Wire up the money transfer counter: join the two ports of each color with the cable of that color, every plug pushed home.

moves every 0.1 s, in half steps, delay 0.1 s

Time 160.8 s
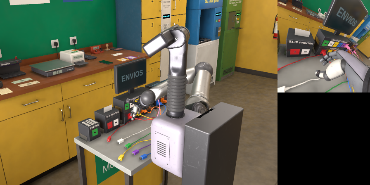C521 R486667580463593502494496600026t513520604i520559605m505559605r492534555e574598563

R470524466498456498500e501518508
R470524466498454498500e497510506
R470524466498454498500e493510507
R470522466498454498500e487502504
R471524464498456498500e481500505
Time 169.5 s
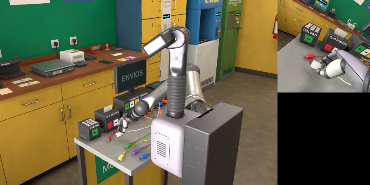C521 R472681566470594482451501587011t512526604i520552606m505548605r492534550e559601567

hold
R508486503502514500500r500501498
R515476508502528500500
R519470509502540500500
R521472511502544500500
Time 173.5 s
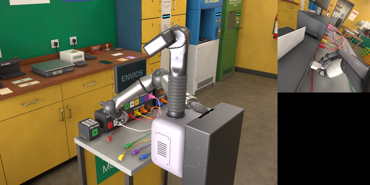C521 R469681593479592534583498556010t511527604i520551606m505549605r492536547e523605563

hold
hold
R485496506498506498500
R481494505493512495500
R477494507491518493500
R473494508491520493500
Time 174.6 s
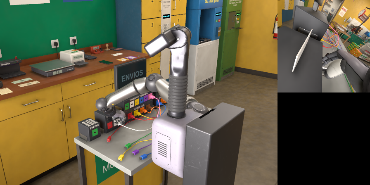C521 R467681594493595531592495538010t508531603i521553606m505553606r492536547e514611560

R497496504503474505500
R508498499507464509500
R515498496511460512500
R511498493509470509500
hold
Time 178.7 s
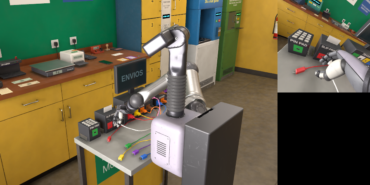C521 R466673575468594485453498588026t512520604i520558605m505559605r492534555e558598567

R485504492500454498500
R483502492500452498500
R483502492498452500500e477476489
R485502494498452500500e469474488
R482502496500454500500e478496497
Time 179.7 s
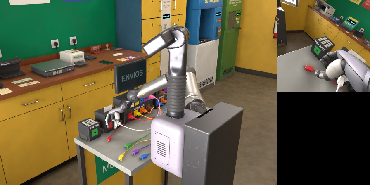C521 R460675573486594468409500542026t512520604i520558605m505559605r492534555e555603569

hold
hold
hold
hold
R493524493498502500500
R488550486498504502500
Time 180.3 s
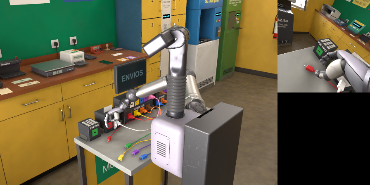C521 R459675573488594467406500534026t512520604i520558605m505559605r492534555e556608570

R486568484
R488568486500502500500
R493550491
R497532495
hold
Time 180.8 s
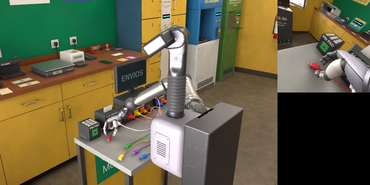C521 R457687571488593467407500536026t512520604i520558605m505559605r492534555e550611571

Rt500504500i500495500m500496500
R500500498t500505500m500495500
Ri500495500m500495500
Rt500504500i500494500m500495500
Rt500504500i500494500m500495500
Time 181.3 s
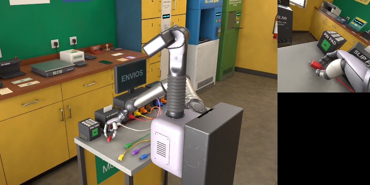C521 R457689571487593467407500536018t512524604i520554605m505555605r492534555e549612571

Rt500504500i500494500m500495500
Rt500504500i500494500m500495500
Rt500499500i500499499m500495500
Rm500497500
Rt501509497i499494498m500497498
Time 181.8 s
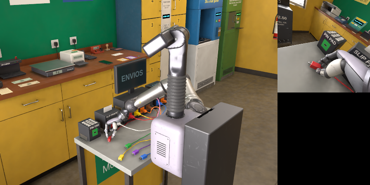C521 R457689571487593467407500536010t512526605i521548606m505548606r492534555e549612571

R500494498t502518495i498491498m500496497r500500498
R498480498t502522492i498489497m499494496
R498464498t502520493i497489496m499492496r500500497
R499450496i497488495
R501444496r500500498e515474494
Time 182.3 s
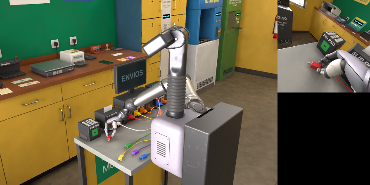C521 R457686571487593467407500536007t512528604i520548606m505547605r492534553e551611571

R501458496r500500498
R500476498
Rr500500498
hold
Rr500500498
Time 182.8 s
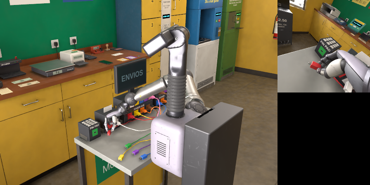C521 R457679571487593467407500536007t511528604i520548606m505547605r492534550e552608570

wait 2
Rr500501499e506512503
Re511520506
R505494497502508500500
R513484496502522500500e515474492
R517478492502534502500r499501499
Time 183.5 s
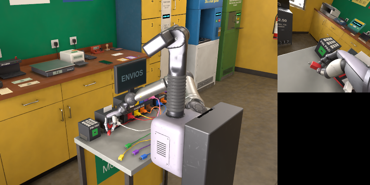C521 R457679571487594467408500538007t511528604i520548606m505547605r492535548e554608570

R519476491500542502500
R522480489500546500500
R521482491500548500500
R519484493500548502500
R519482495500548502500
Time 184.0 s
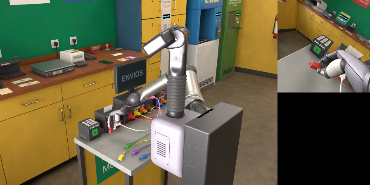C521 R462675569477594474424500565007t511528604i520548606m505547605r491536547e557600567

R519484495502548502500e522516505
R521486495502548502500
R521488493502548502500
R523490493500548502500
R523492493500548500500
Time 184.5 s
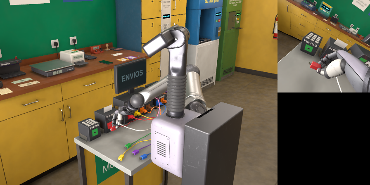C521 R465673569469593483448498585007t511528604i520548606m505547605r491536547e560602568

R523494495502548500500
R523494495502548500500
R523496495502548500500
R523498495500548500500
R523500495500548500500
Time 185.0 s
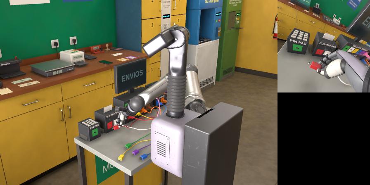C521 R470671569464593495480497598007t511528604i520548606m505547605r491536547e556600567

R522502499500546500500
R520504503502546500500
R513506508502546500500
R505508511502548500500e454504500
R498510514502548500500
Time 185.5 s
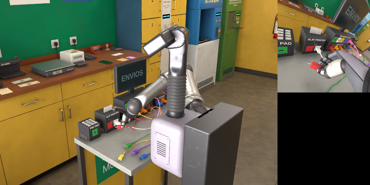C521 R475672570464593509518497598007t511528604i520548606m505547605r491536547e547599567

R492510515502548500500
R488510513502548500500
R484510512500548502500
R484510512500546502500
R484510512502546502500
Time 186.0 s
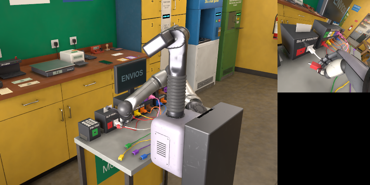C521 R473675574469593522552497586007t511528604i520548606m505547605r491536547e535601566

R482508512502546500500
R483508510502548500500
R478510513500542500500
R473514521500534502500
R473514521502522502500
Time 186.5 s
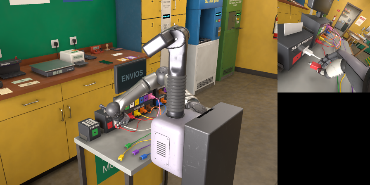C521 R470677576477592531575497566007t511528604i520548606m505547605r491536547e526604564

R482508514502512500500
hold
hold
hold
R491506509
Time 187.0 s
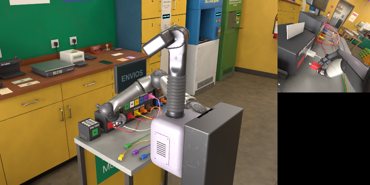C521 R467679580480592533581497558007t511528604i520548606m505547605r491536547e521606562

R481512520498502498500
R477512521
R479506517
R484500512500502500500
R486498510502504500500
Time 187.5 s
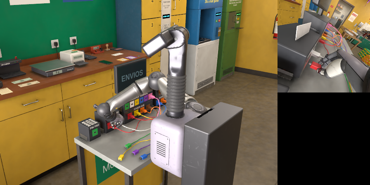C521 R463681584481593533582496557007t511528604i520548606m505547605r491536547e518609561

R487500506507508505500
R485500506511510510500
R487500506511508510500
R489498505507506507500
R492498503503502505500
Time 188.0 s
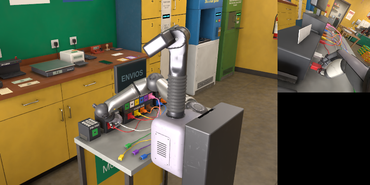C521 R462681584480590538585497552007t510528604i520547606m505547605r491536547e516610560

hold
hold
R485498508495510495500
R476496513489520490500
R468496516489528490500
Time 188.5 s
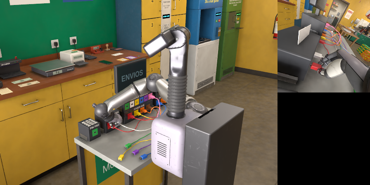C521 R461681585482591537587497549007t509528604i520547606m505548605r491536547e515610560

R468498516495528495500
R472498512500520500500
R479498509502508502500
R489500505502490502500
R500500500501474504500
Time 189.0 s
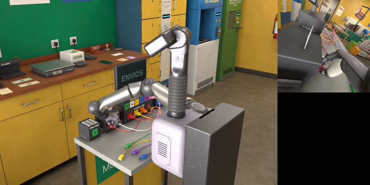C521 R459680586492593535593494536006t506532603i520549606m504552606r491536547e508615556

R511502495507464507500
R517502492511462512500
R515502492509472509500
R511500493505484507500t504514495i498489496m500492496r500501500
Rt503517494i497488496m500492497
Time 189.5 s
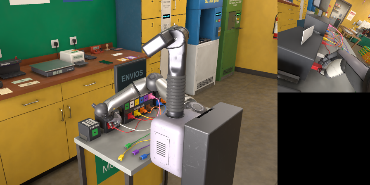C521 R460681585479590537583497556007t510529604i521549606m505549606r491536547e516609561

Rt502519493
hold
hold
Rt501510497i499494498m500496498
R503498496t501500500i501500500m500500499
Rt500498500i500502500m500502500
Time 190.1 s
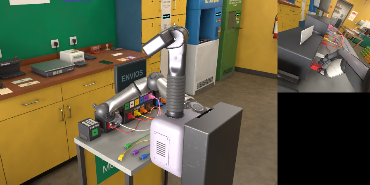C521 R461681585478590537582497556008t510529604i521549607m506549606r491537547e517609561

Rt500497500i499503500m500503500
R503496496t500497499i499504499m500505500
R503492494t500493500i499509499m500508500r500499502
R507480491t501493500m500508500r500499504
R514470484500498500500t502496501m500505500r500499504
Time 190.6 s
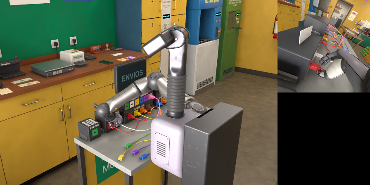C521 R461680585478590537582497556020t510523604i520556606m506556606r491536548e517609561

R526466471500490498500t502499500i500502500r500499505
R538468461498480498500e546472514
R540474461498468498500i500499500r501499504
R535480468498460498500
R528486474498454498500
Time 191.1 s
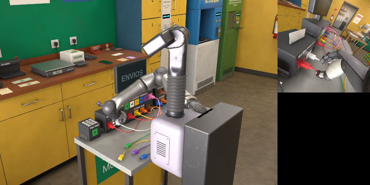C521 R468674578473591532572497569026t512521604i520559606m506559606r492534555e527602564

R526488475498452498500
R524490475498452498500
R524492475498452498500
R524494475499452496500
R522494475499452496500
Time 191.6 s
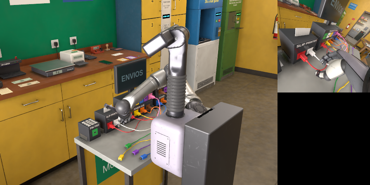C521 R472672574466592522547497588025t512521604i520558606m506559606r492534555e537599565

R522494475498452498500
R520496474498450498500
R522498475498450498500
R520500472498450498500
R520504472498452498500
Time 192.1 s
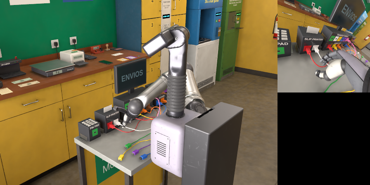C521 R477672568462593506509497600025t512521604i520558606m506559606r492534555e554599567

R520506474498452498500e570524502
R519506476500452498500e576532502
R519508476500452498500e573532498
R520510474498452498500e573534496
R518510474498452498500
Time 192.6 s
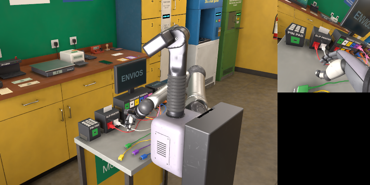C521 R482673562465593492473498596025t512521604i520558606m506559606r492534555e569604567

R517510476498450498500
R517512478498450498500
R517514478498450498500
R517514478498454498500
R510508483500468498500
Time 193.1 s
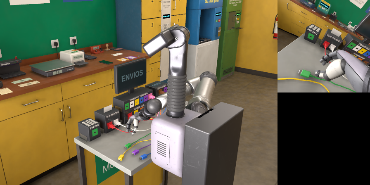C521 R486676558471594480444500583025t512521604i520558606m506559606r492534555e580610565

R505504491
hold
hold
hold
R475524474500502498500
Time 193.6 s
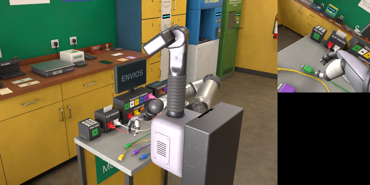C521 R487677556473594477435500576025t512521604i520558606m506559606r492534555e584613564

R450550449500504498500
R440564437498504500500
R447560444
R470544466
R490528485
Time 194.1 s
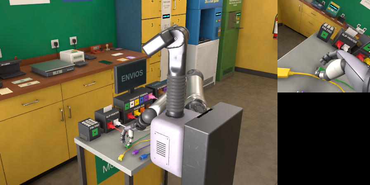C521 R478688547474594477437501578025t512521604i520558606m506559606r492534555e562609570

R506514503e508516503
R514506514e529516498
R523502523
R527498526
R528498528
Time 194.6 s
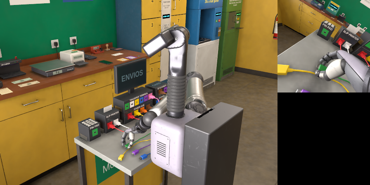C521 R480690549473594477437501578025t512521604i520558606m506559606r492534555e565612570

R525498526
R518500519
hold
hold
hold
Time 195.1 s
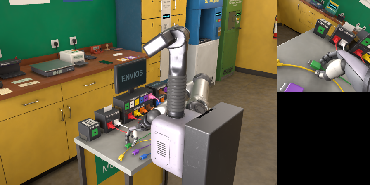C521 R485690554473594477437501578025t512521604i520558606m506559606r492534555e574614568

hold
R498498498
R496500497t500503501i500495500m500495500
Rt500504501i500494500m500494500
R498502498t500505500i500494500m500494500
Rt500506500i500494500m500494500
Rt500506500i500494500m500494500
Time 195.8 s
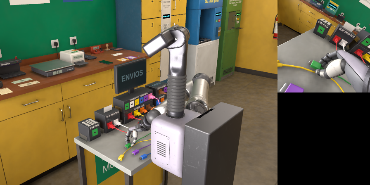C521 R484690553473594477437501578016t512524605i520553606m506553606r492534555e573613568

Rt500501500i500499500m500494500
R498500498m500494499
Rt501509498i499493498m499496498
R498500498t501517495i499489497m499494497r500500498
R498496498t502523492i498487496m499492495
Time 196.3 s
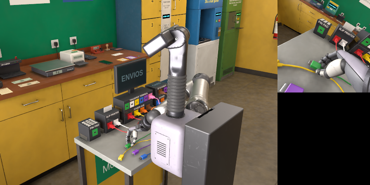C521 R484690553473594477437501578012t513525605i520551606m505548606r492534555e573613568

R498492498t502523492r500500497
R498482500
R500472498r500500498
R500456498r500500498
R500448498
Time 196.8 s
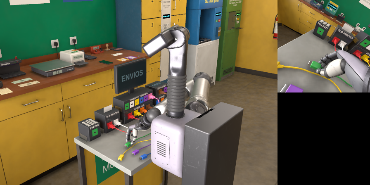C521 R484687553473594477437501578010t512526605i521550606m505548605r492534552e574612568

R498460498r500500498
R498478498
R498492498r500500498
hold
hold
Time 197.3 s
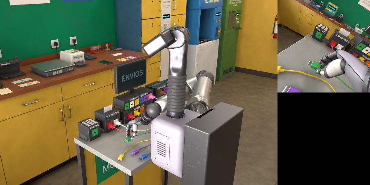C521 R484681553473594477437501578010t512526605i521550606m505548605r492534548e577609566

Rr499501499
hold
hold
R496500499r500501499
hold
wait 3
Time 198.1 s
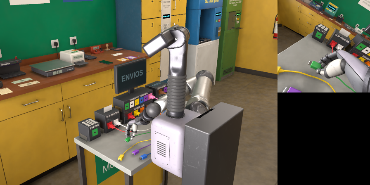C521 R484681553473594477437501578010t512526605i521550606m505548605r491536547e576609566

hold
R490484497502516500500
R483470494502530500500
R475464493502542500500e440468508
R471466490500546500500
R469472490502548502500
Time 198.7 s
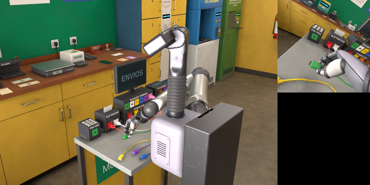C521 R481676553470594483451500587010t512526605i521550606m505548605r491536547e571606567

R467476487502548502500
R465480487502548502500
R463484487502548502500
R461488487502548502500
R461492487502548500500
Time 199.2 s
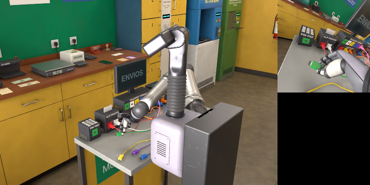C521 R473672551464593497488499599010t511526605i521550606m505548605r491536547e547597566

R459496488502548500500
R459500490502548500500
R458502494502548502500
R460504497502548502500
R462506501502548502500
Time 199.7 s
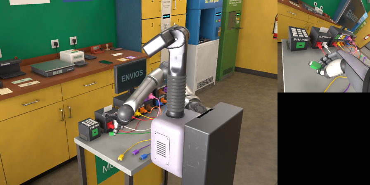C521 R466672550465593509520498598010t511526605i521550606m505548605r491536547e531595562

R461508505502548502500
R462510509502548502500
R464512511500548500500
R466512515500548500500e448534481
R467514518502548500500
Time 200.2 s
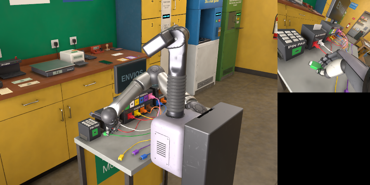C521 R457674553470593523556498583010t511526605i521550606m505548605r491536547e514601555

R469514518502548502500
R469516520502546502500
R466518526502538502500
R464520529502528502500
R475514521502516500500
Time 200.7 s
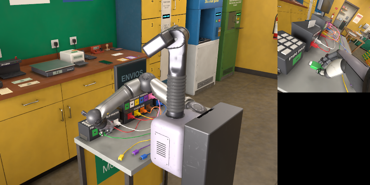C521 R450678559478592532579498561010t511526605i521550606m505548605r491536547e505608551

R486506510
hold
hold
hold
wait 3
R502498498
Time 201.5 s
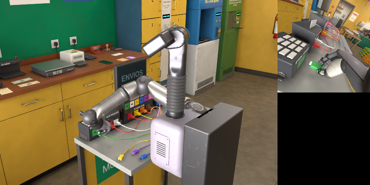C521 R448679560479592533581497559010t511526605i521550606m505548605r491536547e503610550

R502498498500502500500
hold
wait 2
R489506507500502500500
R478514515
R475514519500502500500
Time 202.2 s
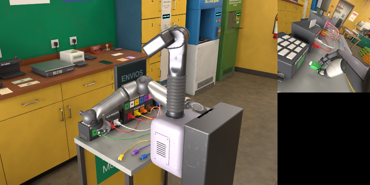C521 R448680561480592533582497558010t511526605i521550606m505548605r491536547e502611550

R479506517
R484500512500502502500
R487498508502504502500
R485498508505508505500
R485498506509512509500
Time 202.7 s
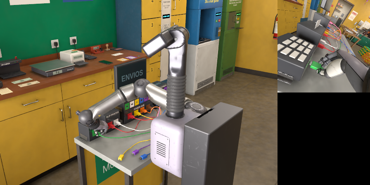C521 R444681564480592533583498556010t511526605i521550606m505548605r491536547e500614548

hold
hold
R491500507
hold
hold
